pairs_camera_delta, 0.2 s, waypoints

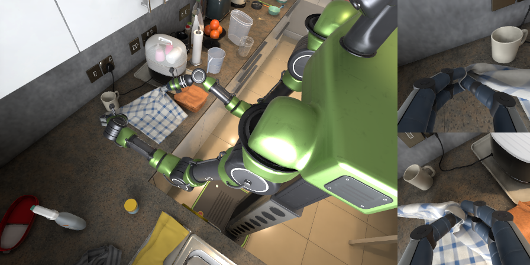R -191 -242 1102, -65 3 76, 68 -41 61, 0, tips 0 -6 144, 12 4 146, -12 1 147. L -467 -71 999, -77 -16 62, 63 -35 69, 0, tips 0 4 145, 12 -6 147, -12 -4 146. Base. Camera 1903, 9 -54 -84

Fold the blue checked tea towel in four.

R: position x=-18 y=+22 z=-11 rotation rx=+0.2 ry=+0.7 rz=-1.7 grip=+1 thumb thumb_x=+0 thumb_y=+27 thumb_z=-17 index index_x=+0 index_y=-22 index_z=-13 middle middle_x=+0 middle_y=-23 middle_z=-14 | L: position x=-16 y=+18 z=-13 rotation rx=+0.6 ry=+0.7 rz=-1.2 thumb thumb_x=+0 thumb_y=-28 thumb_z=-18 index index_x=+0 index_y=+24 index_z=-13 middle middle_x=+0 middle_y=+20 middle_z=-12
